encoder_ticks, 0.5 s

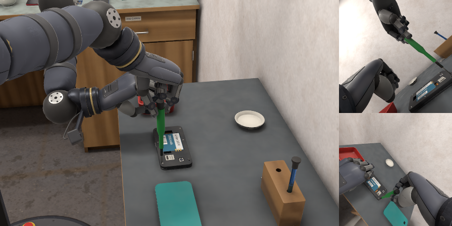R joints 46 58 -79 122 28 -51 47, 439 -166 1027, 2 -1 -100, 86 50 1, 1, tips 15 37 124, 15 61 125, 7 45 63, -10 43 56, -22 42 51. L joints 14 -2 -84 64 -82 -92 103, 434 -49 961, 83 26 -49, -51 2 -86, 0, tips 21 -44 81, 17 -48 124, 6 -44 74, -10 -40 66, -23 -38 60. Torso joints 920. Base. Camera 509 -868 1489, -6 83 -56, 100 7 -1
2570,2710,1145,3437,2368,1469,2578,1,15,37,124,15,61,125,7,45,63,-10,43,56,-22,42,51,2211,2022,1092,2775,1118,1000,3220,0,21,-44,81,17,-48,124,6,-44,74,-10,-40,66,-23,-38,60,920,0,0,2048

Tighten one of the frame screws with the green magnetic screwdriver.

2853,2718,868,3304,2968,1722,1825,0,18,55,117,19,43,118,7,45,63,-10,42,56,-21,41,51,2211,2022,1092,2773,1117,1000,3221,0,21,-44,81,17,-48,125,6,-44,75,-10,-40,66,-23,-38,60,920,0,0,2048
